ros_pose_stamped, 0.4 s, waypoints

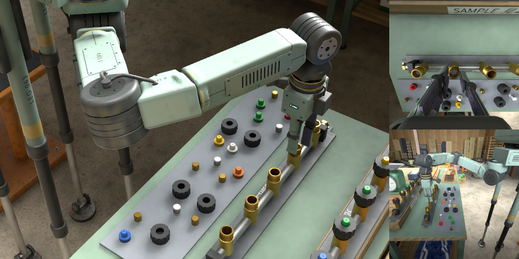R 672 71 98, 0 0 -100, 0 -100 0, 24. Camera 985 -719 916, -42 59 -69, 82 58 0
pose: {position: {x: 0.6716, y: 0.0706, z: 0.0979}, orientation: {x: 1.000, y: 0.000, z: -0.001, w: 0.001}}
gripper: {position: 0.0237}

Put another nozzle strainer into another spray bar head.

pose: {position: {x: 0.6491, y: 0.0961, z: 0.1094}, orientation: {x: 1.000, y: -0.001, z: -0.001, w: 0.001}}
